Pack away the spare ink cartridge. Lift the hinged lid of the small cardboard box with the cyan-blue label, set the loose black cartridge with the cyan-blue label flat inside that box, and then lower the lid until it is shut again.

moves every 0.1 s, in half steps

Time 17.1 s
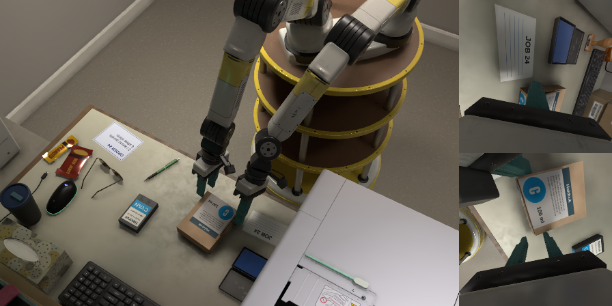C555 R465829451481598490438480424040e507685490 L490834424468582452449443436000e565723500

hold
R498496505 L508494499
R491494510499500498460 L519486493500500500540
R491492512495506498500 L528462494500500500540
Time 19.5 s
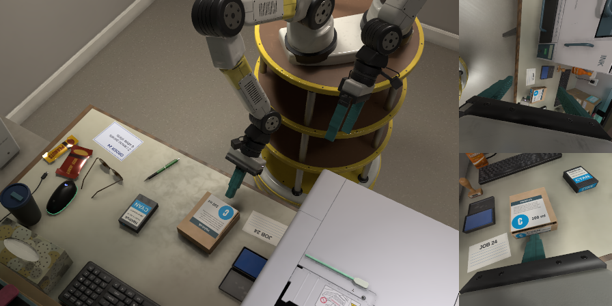C555 R484832446459574447421500561000e481700499 L557761450468582452449443436110e628654535

R501498502
hold
R495498493
R490498484498500501500
R488498483496500501500
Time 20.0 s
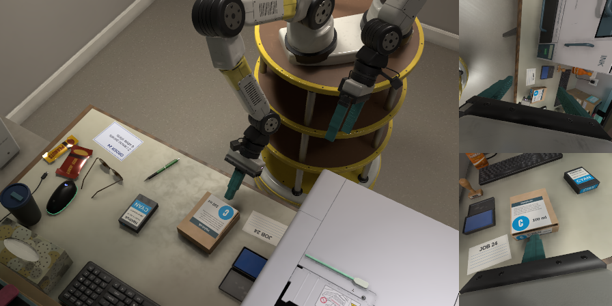C555 R483832444459574446420500561000e481700499 L557761450468582453449443436110e628654535

R486498486
R489498487499500503500
R492496488497500503500
R493492492490500508500
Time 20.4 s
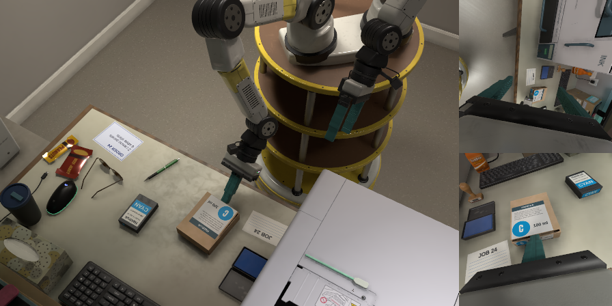C555 R480832441458572445420500561000e481701498 L557762450468582453449443436110e628654535

R494488496485500512500
R497482497485500512500e490524495
R498474494486500509500
R497474497491500505500
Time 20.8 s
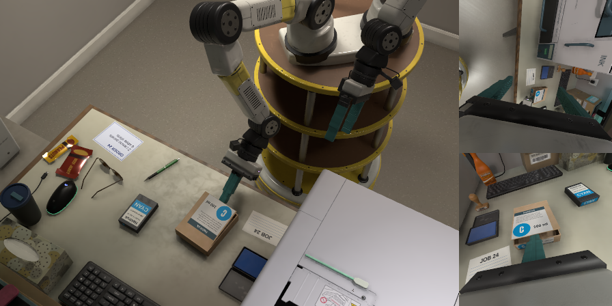C555 R479828439453563438421500561000e479705498 L557762450468582453449443436110e628654535

R497476497497500503500
R499484498
hold
hold
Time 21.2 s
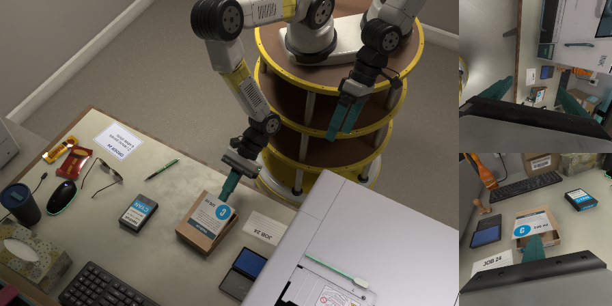C555 R478825438452562437421500561000e480702499 L557761450468582453449443436110e628654535

hold
R494508494502498499500
R486514484503496497500
R483500483503498497500
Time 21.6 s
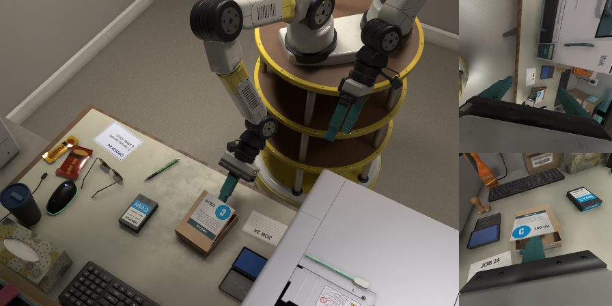C555 R476827436454563438420500559000e480703499 L557762450468582453449443436110e628654535

R483476483503500497500
R484452480507500495500
R482438479512500492500
R477434472516500490500e535422528
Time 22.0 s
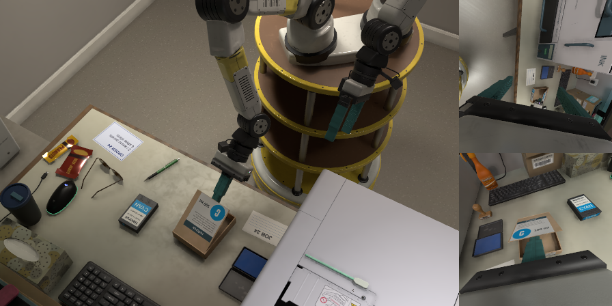C555 R472817431457569442420500560000e484692503 L557761450468582453449443436110e628654535

R470436464517500488500e543430521
R468444458520500484500e556442503
R468454456522500484500e573456478
R475470464517500488500e578474462
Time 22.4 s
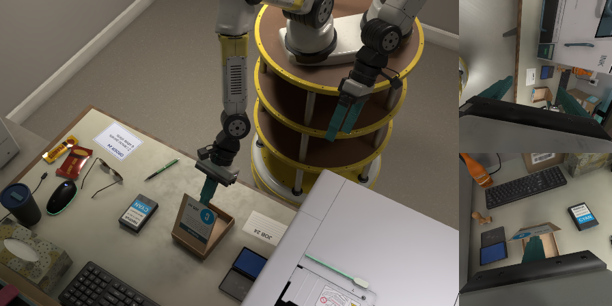C555 R465806421465581453420500559000e495679504 L557761450468582453449443436110e628654535

R485480476510500492500e570488458
R489492481506500494500e572500451
R490498482504500494500e592512436
R490490484505500496500e608520432
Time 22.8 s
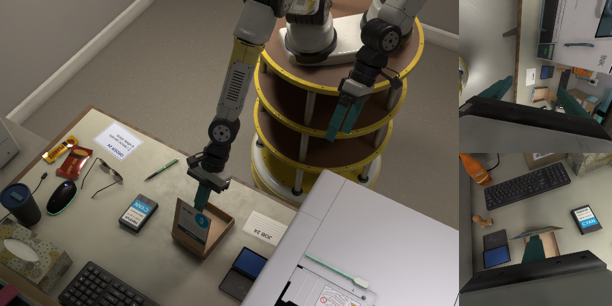C555 R462805416470585456419501559000e512678494 L557762450468582453449443436110e628654535

R487484488508500497500e591524445
R484486491509502497500e565530456
R478490480509502495500e545544454
R474494469512500492500e531560449
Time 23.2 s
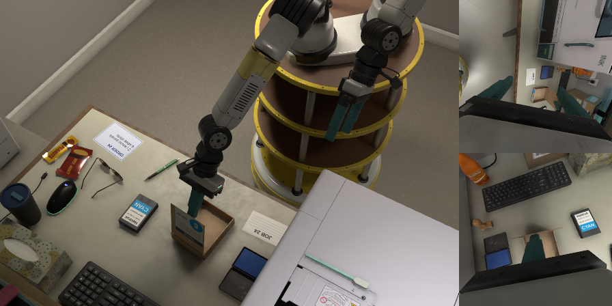C555 R458802412473589463419501559000e527684484 L557761451468582453449443436110e628654535

R473498467514500491500e514564455
R478500474512500492500
R486498486507500495500
hold
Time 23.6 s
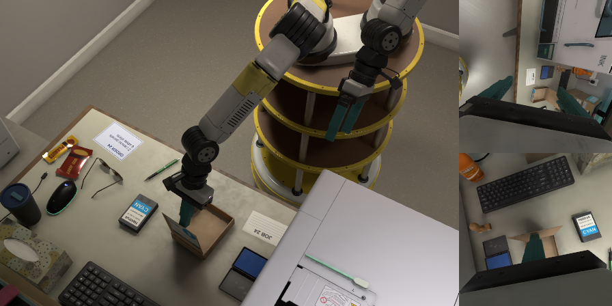C555 R454802406478593470419500559000e528694477 L557761450468582453449443436110e628654535

hold
R501498502
hold
R504494505
R512478515
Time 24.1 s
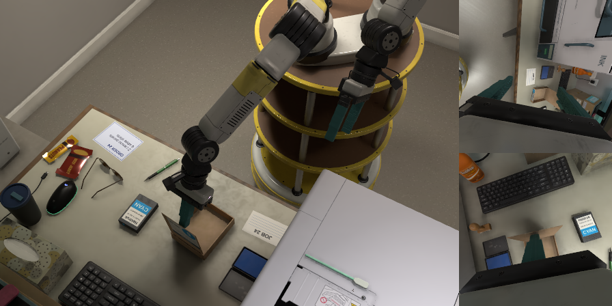C555 R455802407478593470419500559000e528694477 L557762450468582453449443436110e628654535

R516460526500500500540
R517440536500500500540
R510434539502500499540
R491448533504498499540
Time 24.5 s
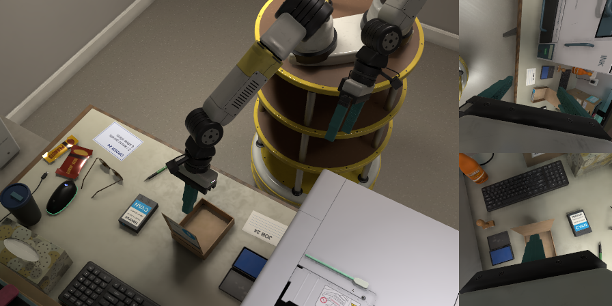C555 R457791413478593470419500559006e531684483 L557761451468582453449443436110e628654535

R465468527505498496540
R432482535507498495540
R408488545507496495540e436524499
R397494551507496495533
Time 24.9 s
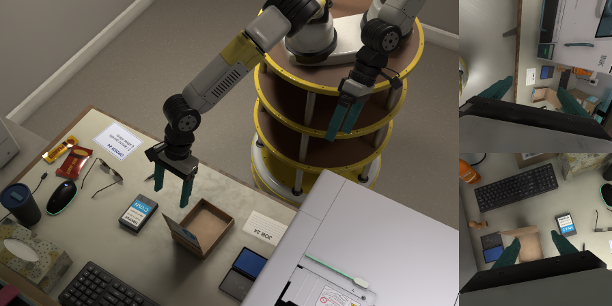C555 R444787421481595474418500557086e522684484 L557761450468582453449443436110e628654535

R395502552507496495500
R399518551508494493500
R409540547508494493500
R430572537509494495500
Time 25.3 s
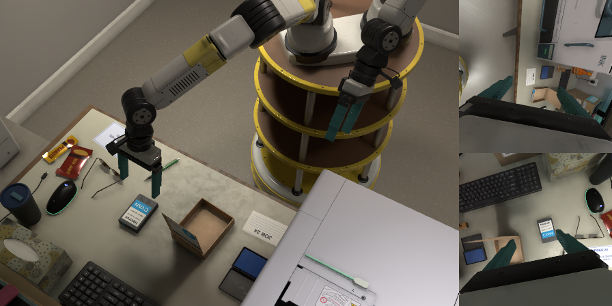C555 R421791431487597479416500554100e503695486 L557761450468582453449443436110e628654535

R454596527509496495500
R473608518507496495500e455590486
R485602512505496496500e467584486
R494578506
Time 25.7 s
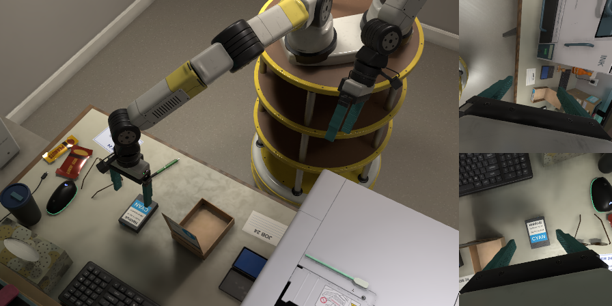C555 R414814435492599485414500551100e492713483 L557762450468582453449443436110e628654535

R499548504
R503520501
hold
R501496502
hold
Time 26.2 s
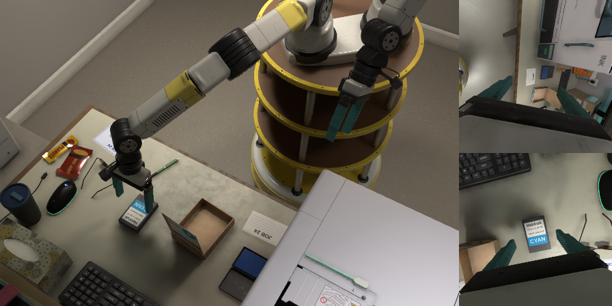C555 R414820435492599485414500551100e491717483 L557761450468582453449443436110e628654535

hold
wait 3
R503514501
R502532499
R499548498
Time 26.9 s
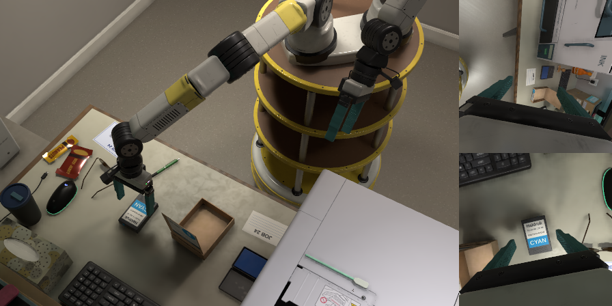C555 R414825434492599485414500551100e490720483 L557762450468582453449443436110e628654535

R499554498
R500548500
R500538500
R500532500
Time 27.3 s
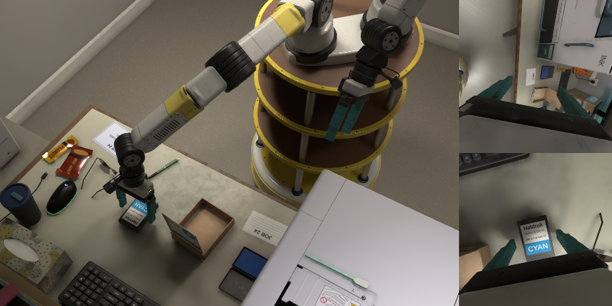C555 R413836434492599485414500551100e488728482 L557761450468582453449443436110e628654535

R500526500
R503516501
hold
hold
R501496502500500500460
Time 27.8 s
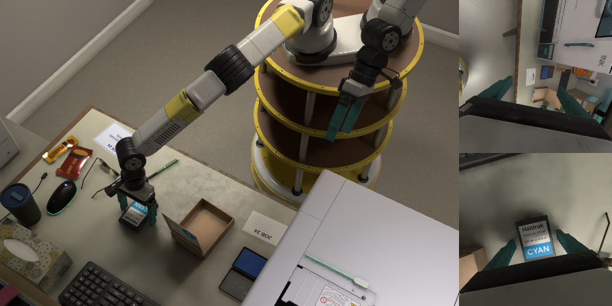C555 R413839434492599485414500551100e487731482 L557761450468582453449443436110e628654535

R501496502500500500460
R501498504500500500460
hold
R503496501500500500460
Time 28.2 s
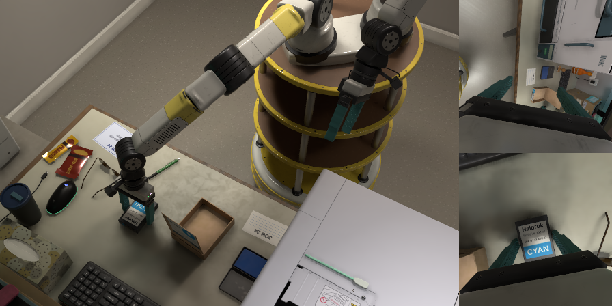C555 R413839434492599485414500551072e487731482 L557761450468582453449443436110e628654535

R503496501500500500478
hold
hold
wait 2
R501478502
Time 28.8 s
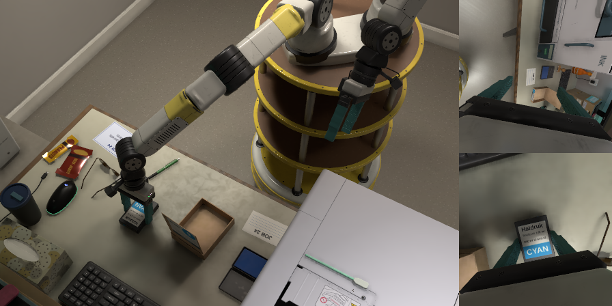C555 R413839434492599485414500551071e487731482 L557762450468582453449443436110e628654535

R501452502
R503418501
R505394502e523438498
R509380501500502500500
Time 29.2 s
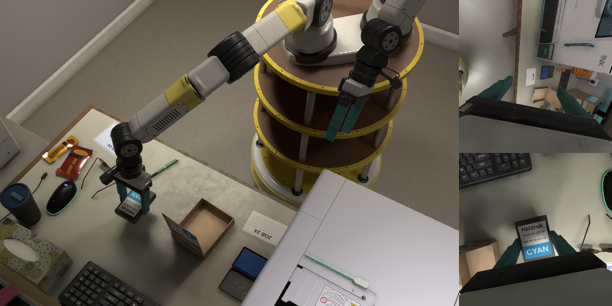C555 R414820434491598485414500551071e490720483 L557762450468582453449443436110e628654535

R516380498500502500500
R522382501500502500500
R529384498500504500500
R552398492
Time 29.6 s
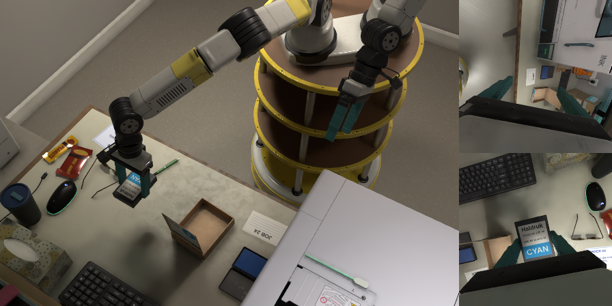C555 R419795433491598485415500553071e497703484 L557762450468582453449443436110e628654535

R578418487502504499500e572438494
R598448484
R612476481502504499500
R617496482
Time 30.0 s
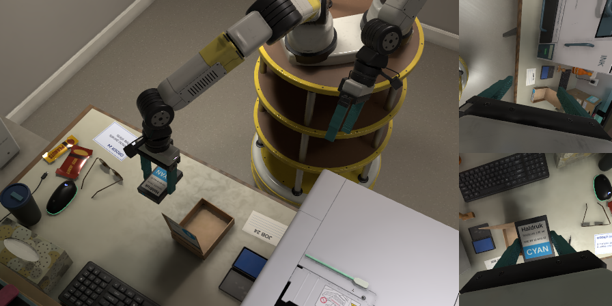C555 R441787429490598485417500555071e514689484 L557762450468582453449443436110e628654535

R617508482500502500500
R605534484500504500500e571492485
R589562488
R562588491500502500500
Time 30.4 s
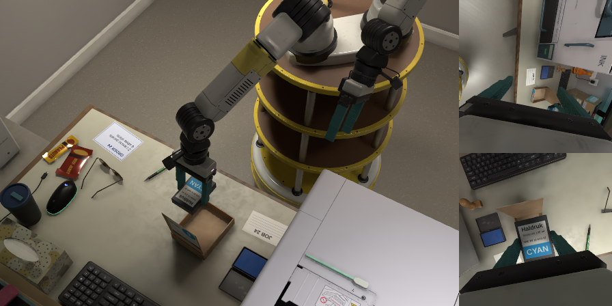C555 R462797425490598486418500557071e529685482 L557762450468582453449443436110e628654535

R538604495500504500500
R521608493
R511602490e489568464
R499574485
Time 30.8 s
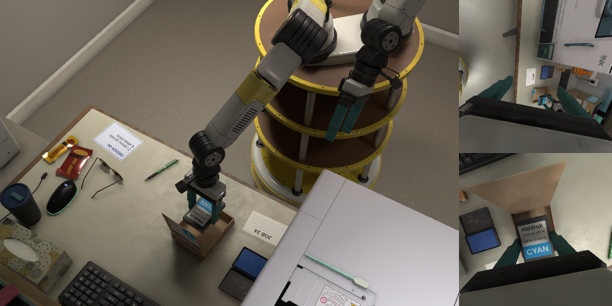C555 R466820423490599487419500558071e529697475 L557761450468582453449443436110e628654535

R492544484
R493518492
R497504499
hold
hold
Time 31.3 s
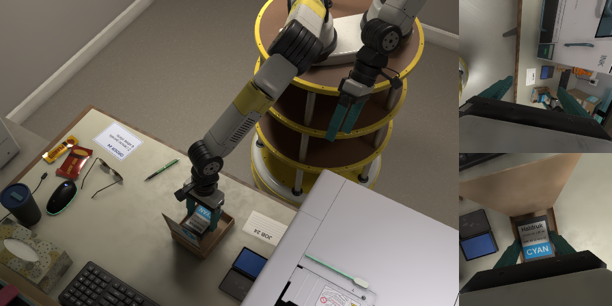C555 R464825421490599486419500558071e527703472 L557761450468582453449443436110e628654535

R501508502
R501522502
R501534502
R501540504
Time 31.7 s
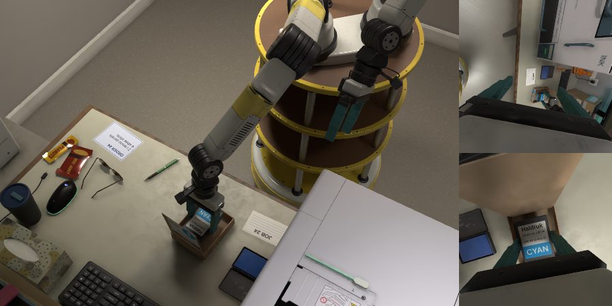C555 R464829421490599486419500559071e526706471 L557761450468582453449443436110e628654535

R501538504
R501530502
R501522502
R501514502498500501510
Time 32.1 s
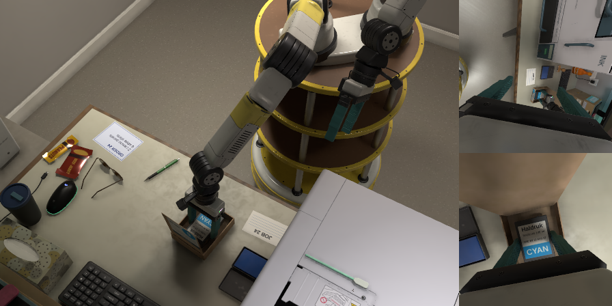C555 R464837421490599486419500558071e524711470 L557761450468582453449443436110e628654535

R503506501
hold
hold
hold
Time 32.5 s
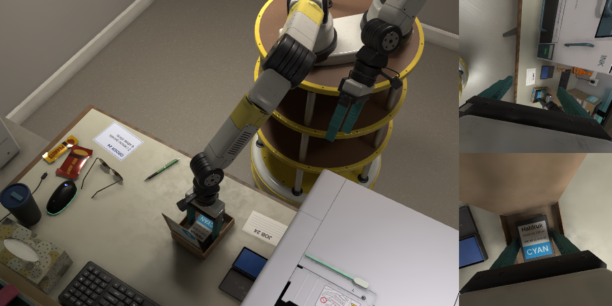C555 R464838421490598486419500558080e523711470 L557761450468582453449443436110e628654535

hold
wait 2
R501478504
R501454502
R499428496e520468508
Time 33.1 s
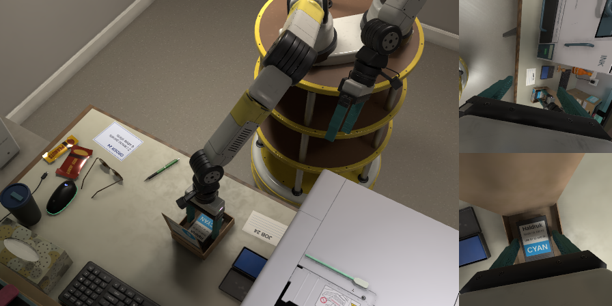C555 R464834421490598485419500558081e524708471 L557762450468582453449443436110e628654535

R493410492498500501500
R488394485497500503500
R482386479495500504500
R480384473495500504500
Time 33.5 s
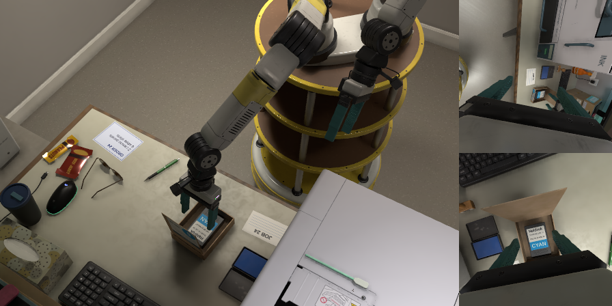C555 R462812417488598483419500558081e528697475 L557761450468582453449443436110e628654535

R477386470495500504500e509472514
R468400456495500504500
R458422441495500504500
R448462431
